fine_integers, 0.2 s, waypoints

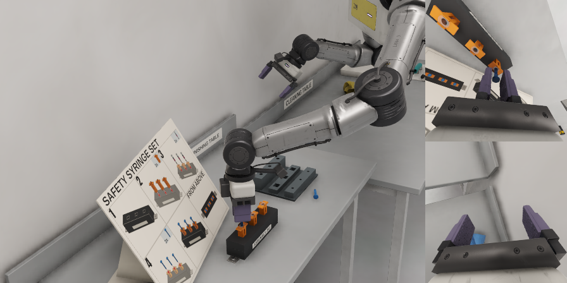R 314 -238 151, 67 0 -74, 58 -62 52, 94. L 537 497 106, 0 0 -100, 0 100 0, 19. Base. Camera 682 1614 837, -7 -90 -43, -99 10 -5
31423,-23813,15120,24098,11665,9256,9400,53727,49654,10603,-56,31406,-19,1900,0,0,0

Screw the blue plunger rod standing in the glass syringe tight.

31423,-23814,15120,24098,11665,9256,9400,53793,49576,10502,-4562,31071,-17,1900,-3,-4,3
